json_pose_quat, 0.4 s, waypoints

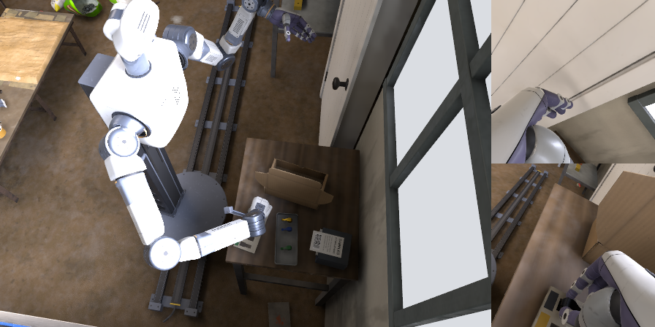R 455 -136 34, -15 1 -99, 5 100 0, 4, tips 15 34 124, 16 59 125, 7 45 63, -10 43 56, -22 42 51. L 459 406 450, 65 -73 -21, -66 -68 32, 96, tips 15 12 123, 21 -106 124, 4 -106 125, -13 -107 122, -28 -104 102. Base. Camera 637 -630 1435, -18 44 -88, 95 32 -3
{"right": {"position": [0.455, -0.136, 0.034], "rotation": [0.074, -0.025, -0.997, -0.001], "gripper": 0.004, "thumb": [0.015, 0.034, 0.124], "index": [0.016, 0.059, 0.125], "middle": [0.007, 0.045, 0.063], "ring": [-0.010, 0.043, 0.056], "little": [-0.022, 0.042, 0.051]}, "left": {"position": [0.459, 0.406, 0.450], "rotation": [0.350, 0.753, -0.194, 0.523], "gripper": 0.096, "thumb": [0.015, 0.012, 0.123], "index": [0.021, -0.106, 0.124], "middle": [0.004, -0.106, 0.125], "ring": [-0.013, -0.107, 0.122], "little": [-0.028, -0.104, 0.102]}, "base": [0.000, 0.000, 0.000]}

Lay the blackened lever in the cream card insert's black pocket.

{"right": {"position": [0.455, -0.137, 0.027], "gripper": 0.000, "thumb": [0.017, 0.045, 0.121], "index": [0.018, 0.048, 0.122], "ring": [-0.010, 0.043, 0.055], "little": [-0.021, 0.041, 0.051]}}
